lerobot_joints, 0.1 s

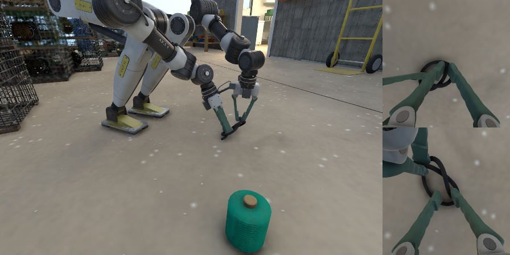R joints 54 -1 -69 54 22 -39 18, 489 8 40, 44 11 -89, 53 -83 17, 24. L joints 60 -8 -32 50 5 -71 135, 529 84 65, -8 9 -99, 96 28 -5, 8. Torso joints 14. Camera 658 -706 402, -38 81 -44, 91 42 -1
{"right_j1.pos": 53.7, "right_j2.pos": -0.7, "right_j3.pos": -68.7, "right_j4.pos": 54.0, "right_j5.pos": 21.7, "right_j6.pos": -38.9, "right_j7.pos": 17.9, "right_grip.pos": 19, "left_j1.pos": 60.0, "left_j2.pos": -7.6, "left_j3.pos": -32.3, "left_j4.pos": 50.2, "left_j5.pos": 4.6, "left_j6.pos": -71.2, "left_j7.pos": 134.9, "left_grip.pos": 6, "t1.pos": 14.0}

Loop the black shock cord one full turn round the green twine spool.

{"right_j1.pos": 53.5, "right_j2.pos": -0.1, "right_j3.pos": -68.8, "right_j4.pos": 55.0, "right_j5.pos": 22.0, "right_j6.pos": -39.4, "right_j7.pos": 17.6, "right_grip.pos": 19, "left_j1.pos": 60.4, "left_j2.pos": -7.2, "left_j3.pos": -33.9, "left_j4.pos": 49.7, "left_j5.pos": 3.8, "left_j6.pos": -70.7, "left_j7.pos": 133.6, "left_grip.pos": 0, "t1.pos": 14.0}
